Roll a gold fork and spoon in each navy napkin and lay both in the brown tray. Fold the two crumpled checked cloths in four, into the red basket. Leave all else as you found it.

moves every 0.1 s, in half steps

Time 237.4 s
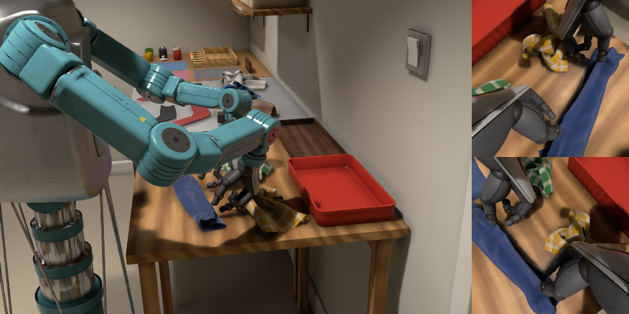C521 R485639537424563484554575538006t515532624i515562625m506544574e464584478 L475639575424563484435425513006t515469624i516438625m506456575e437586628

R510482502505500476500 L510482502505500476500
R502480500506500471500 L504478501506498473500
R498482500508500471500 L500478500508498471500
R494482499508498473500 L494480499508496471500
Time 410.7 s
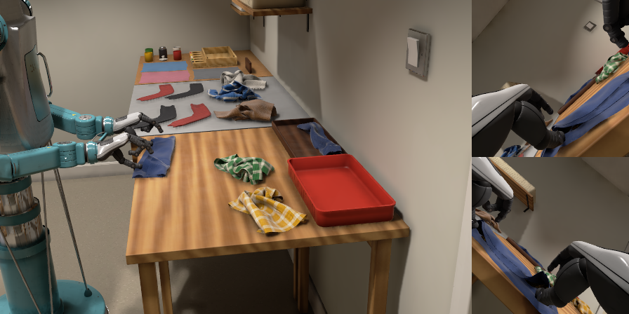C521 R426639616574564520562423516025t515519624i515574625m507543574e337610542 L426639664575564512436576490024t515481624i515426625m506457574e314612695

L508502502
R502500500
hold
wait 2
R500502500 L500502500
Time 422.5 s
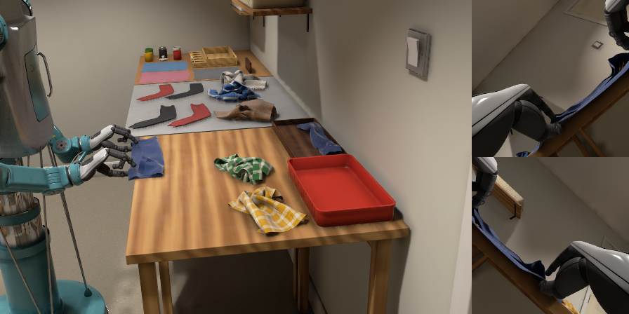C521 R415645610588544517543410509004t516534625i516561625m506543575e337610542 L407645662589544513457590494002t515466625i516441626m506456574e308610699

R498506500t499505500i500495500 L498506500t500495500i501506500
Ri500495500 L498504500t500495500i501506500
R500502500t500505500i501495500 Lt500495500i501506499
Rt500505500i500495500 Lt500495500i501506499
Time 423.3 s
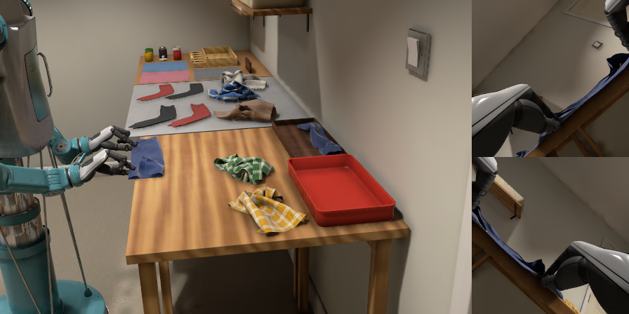C521 R415645610588544517543410509000t515541626i516555626m506543575e337610542 L407645662589544513457590494000t515460626i517446626m506456574e309611699

Rt501508497i502491497m500500499 Lt501486495i502514495m500500497
Rt501514495i502485495m500500497 Li503515495
Rt501515495i502483494 Lm500500497
Rm500500497 Lt501485495m500500497
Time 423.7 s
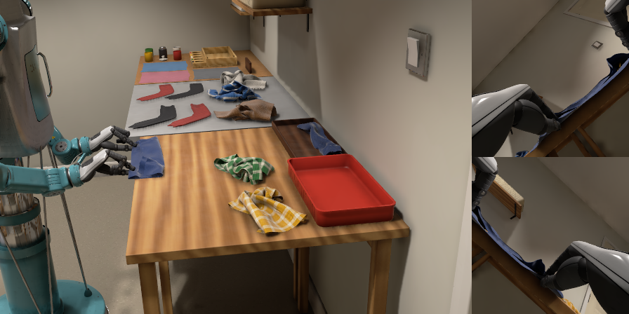C521 R415645610588544517543410509000t515540626i516553626m506543572e337610542 L407645662589544513457590494000t516461626i518447626m506456571e309611699

Rm500500497 Lm500500497
Rm500500497 Lm500500497
R500500500500500502500m500500497 Lm500500497
R502494500498500508500m500500497 L504494501498500508500m500500497
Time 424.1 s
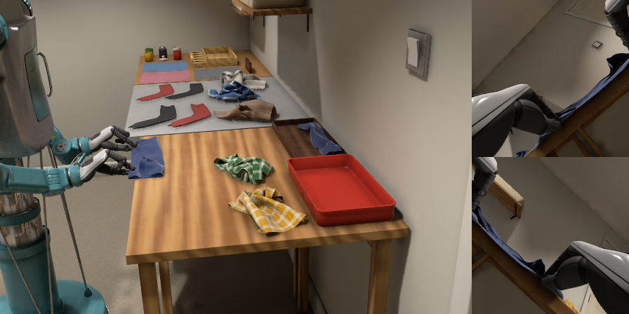C521 R415645610588544517543410509000t515540626i516553626m507543569e337610542 L407645662589544513457590494000t516461626i518447626m506456567e309611699

R506486501497500516500m500500497 L508488502497500516500m500500497
R506482501498500520500m500500497 L506486501498500520500m500500497
R504482501498498520500m500500497 L506486501498500520500m500499498
R506484501496498520500e475494495 L508486502498500520500m500499498
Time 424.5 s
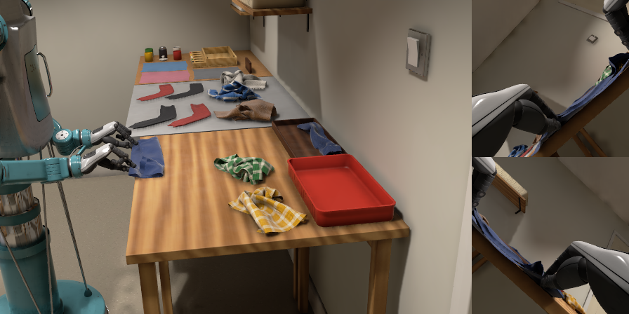C521 R416643610581556516555417510000t515540626i516553626m507543565e334609539 L408643663582556512445583492000t516461626i518447626m506456564e304609700

R506484501496500520500m500501498 L510484502498500520500e476498487
R508484502496500520500 L510484502496500520500
R510484502496500520500 L510486502496500520500
R512486502498500520500m500501499 L512486502498500520500
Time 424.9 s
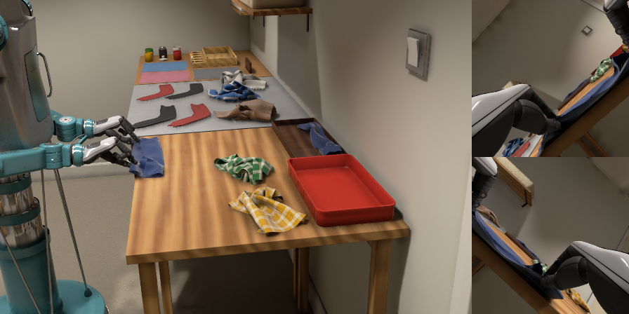C521 R417640610572568514567427513000t515540626i516553626m507544563e328608540 L410641663573568510433574490000t516461626i518447626m506455563e300609697

R512486502498500520500 L514486503498500520500
R512486502496500520500 L514486503498500518500
R512486502496500520500 L514486503498500518500
R512486502496500520500 L514486503496500520500
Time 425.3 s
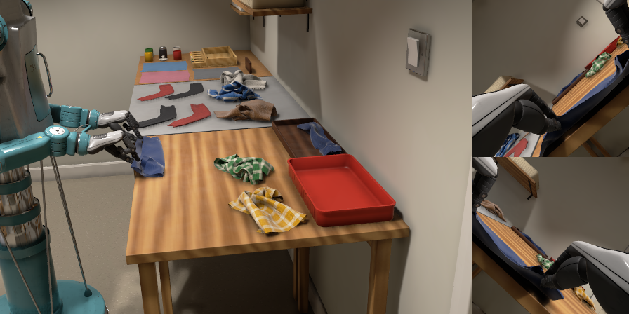C521 R419637611563577513576436514000t515540626i516553626m507545563e328608542 L412638663564576509424565489000t516461626i518447626m506455563e301610695

R512488502496500520500 L514488503496500520500
R512490502496500520500 L514488503498500520500
R512490502496500520500 L512490502497500522500
R514490503496500520500 L512490502497500522500
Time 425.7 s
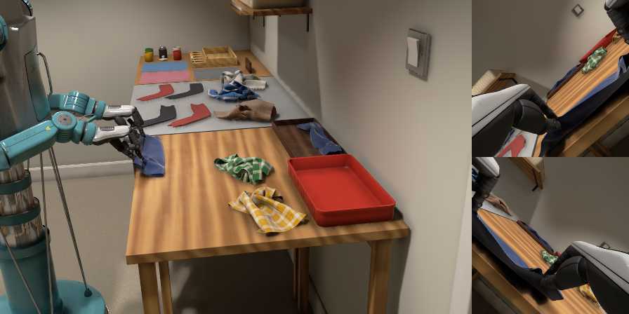C521 R422635611549586510585450516000t515540626i516553626m507545563e333610543 L415636664550586507415551488000t516461626i518448626m506455563e308611697

R514492503496500520500 L512490502498500520500
R514494503496500520500 L514492501498500520500
R514494503496500520500 L514492503496500520500
R514492503496500520500 L514490503496500520500
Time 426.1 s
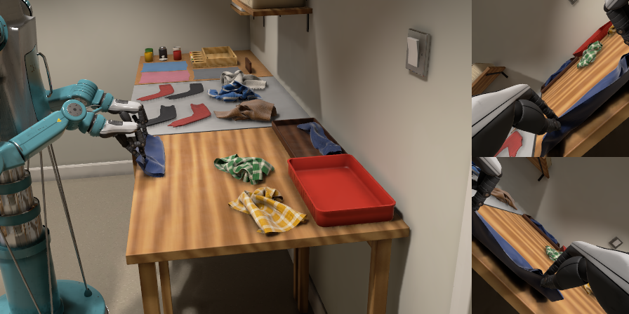C521 R424634612536593508591463518000t514540626i516553626m507545563e341611546 L417634664537593505408537487000t516461626i518448626m506455563e316612698

R514492503496500520500 L514490503498500520500
R514494503496500520500 L514492503498500520500
R512494502496500520500 L512492502498500518500
R508496502498500512500 L508496502498500512500
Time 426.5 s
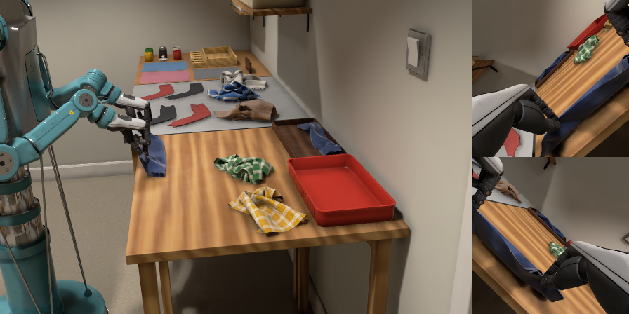C521 R426632613522597505596477519000t514540626i516553626m507545563e349612550 L419632665523597504404523486000t516461626i518448626m506455563e325612697

L502498500
hold
hold
hold
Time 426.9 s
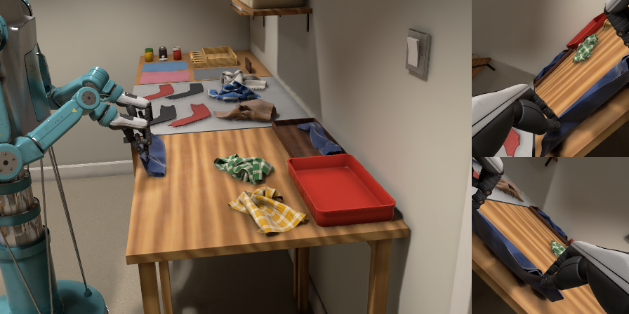C521 R427632613520598505596479519000t514540626i516553626m507545563e350613551 L420632665521598503403521486000t516461626i518448626m506455563e326612697

hold
hold
R506500499498502508500 L505500503501500506500
R514498501497502514500e532498511 L513502505499500514500
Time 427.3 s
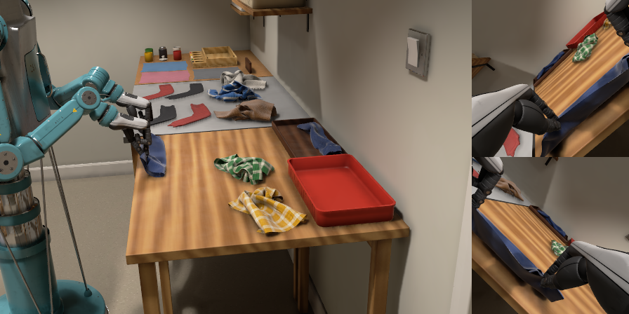C521 R427632612518598504596481518000t514540626i516553626m507545563e351613552 L420632665519598503403520486000t516461626i518448626m506455563e327612696

R518498502497500516500e543496509 L517502506497500516500
R516500501497500516500e543494507 L516500503497500516500e538494502
R514500501497500516500e543494507 L514500503499500516500e542492507
R516498501497500516500e543492507 L513500505499500516500e541490511
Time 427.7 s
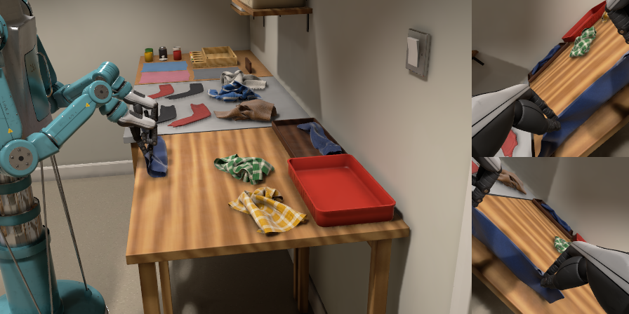C521 R430632613507600502598493519000t514540626i516553626m507545563e360611553 L423633666508600501401508486000t516461626i518448626m506455563e335611697

R516500501497500516500e539494510 L513502505497500516500e539490510
R514502501497500516500t502516495 L513502505497500516500e539488510
R514504501497500516500 L513502505499500516500e539486510
R514504503497500514500e535490507 L513504505499500516500e537486510
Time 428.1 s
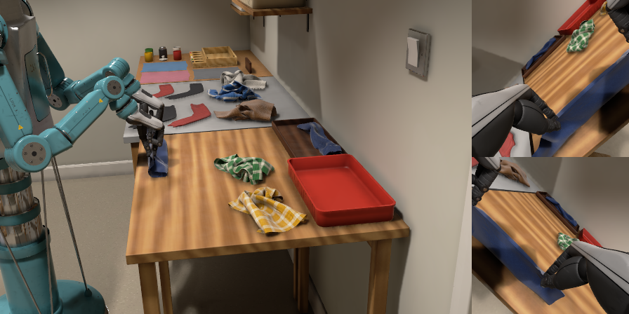C521 R433633613495600499598505519000t514540626i516553626m507545563e367610556 L425633667496600500401496486000t516461626i518448626m506455563e344608699

R514504501497500514500e540486502 L513506505497500516500e535486509
R514504501497500514500e536486502 L512504502497500514500e531486509
R508502500498500510500 L508502502498500508500
hold
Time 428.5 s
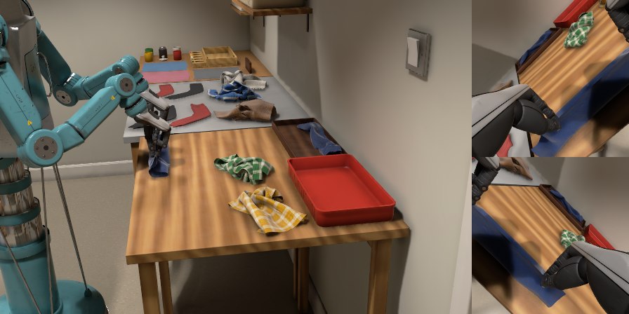C521 R435633613486599497597514518000t514540626i516553626m507545563e374608557 L427634667486599498402486486000t516461626i518448626m506455563e350605700

hold
hold
R500500500
hold
hold
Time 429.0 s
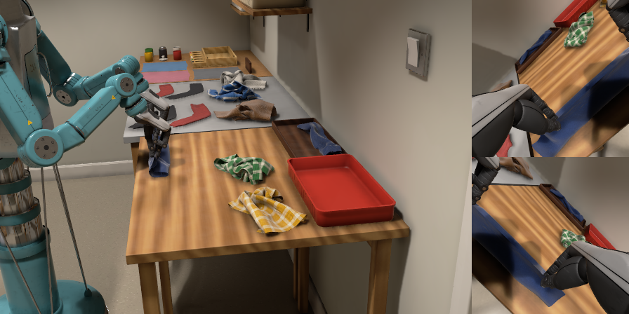C521 R435633613486599497597514518000t514540626i516553626m507545563e374608557 L427634667486599498402486486000t516461626i518448626m506455563e350605700

R490498498501500494500 L490496500501500494500
R480494496503500486500 L480492498502500488500
R477494495503500484500 L474492497503500484500
R479496494503500484500 L476494497503500484500
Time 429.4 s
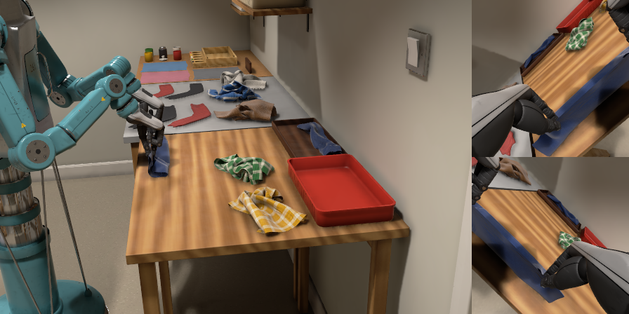C521 R431632612495600499598505519000t514540626i516553626m507545563e370609554 L423632667495600500401495486000t516461626i518448626m506455563e345607702

R479500494503500484500 L478498495503500486500
R478500495501500484500 L478500495503500486500
R478500495501500486500 L478500495501500484500
R480500496503500486500 L480500498501500486500
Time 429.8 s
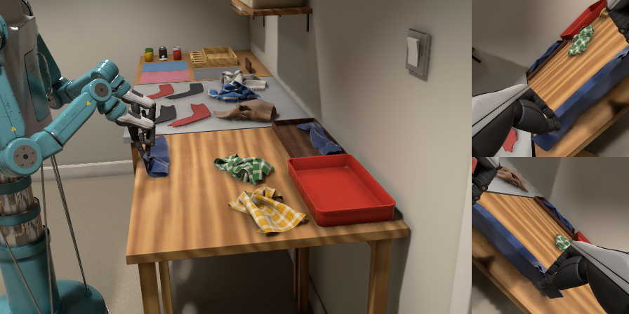C521 R427632612506600501598494519000t514540626i516553626m507545563e363610549 L419632666506600501401506486000t516461626i518448626m506455563e337609703

R488502498 L488500499502500492500
R496502497
hold
hold
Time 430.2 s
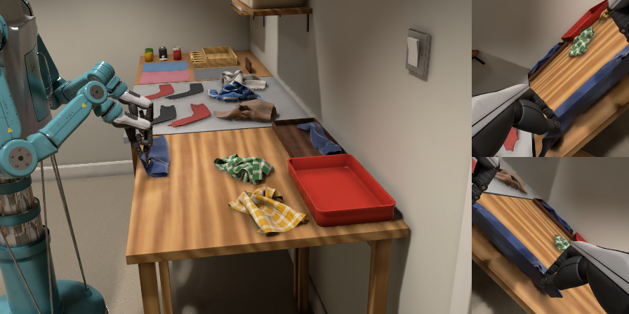C521 R426633611508600502598491518000t514540626i516553626m507545563e360610548 L418632666509600502401509486000t516461626i518448626m506455563e334609704

L500500500
hold
hold
hold
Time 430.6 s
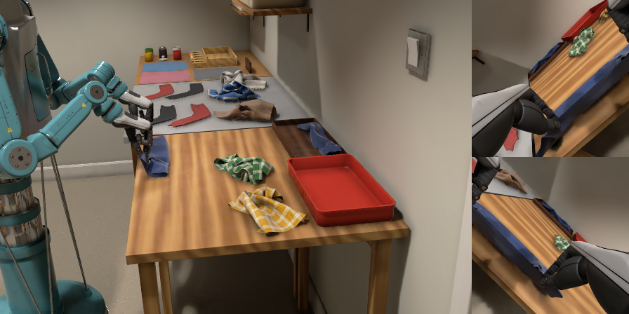C521 R426633611508600502598492518000t514540626i516553626m507545563e360610548 L418632666508600502401509486000t516461626i518448626m506455563e334609704

R506496501499498506500 L506500501498502508500
R514494503497498514500 L514498503497502516500
R518496504496500520500 L518496504496500518500
R518496504496500520500 L516498503498500520500
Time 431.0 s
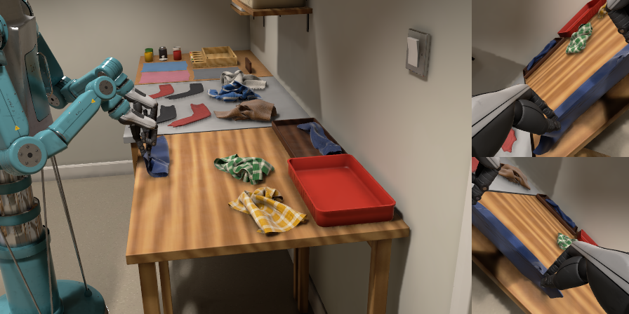C521 R429632612498600500598502519000t514540626i516553626m507545563e365610551 L421632666498600499401498486000t516461626i518448626m506455563e340608703

R516496501496500520500 L516498503498500520500
R516496501496500520500 L518498504496500520500
R518498504496500520500 L518500504496500520500
R518502504496500518500 L518502504498500518500
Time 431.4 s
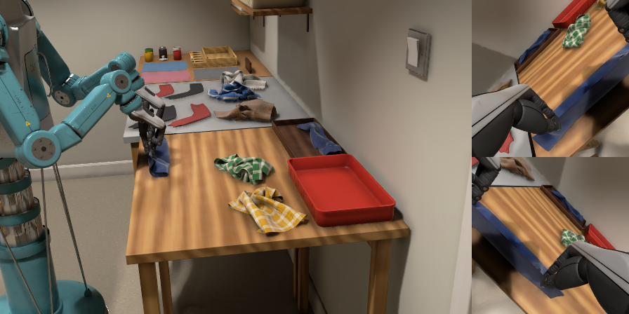C521 R432631613483599497597517519000t514540626i516553626m507545563e373608556 L424632667483598497402483487000t516461626i518448626m506455563e348606700

R518504504496500518500e541484509 L516504503498500518500e542480505
R518504504496500520500e549478500 L518506504498500518500e544474515
R520504502496500520500e544478505 L517506506498500520500e541476509
R518506504498500520500e539478508 L518506504496500520500e540476504
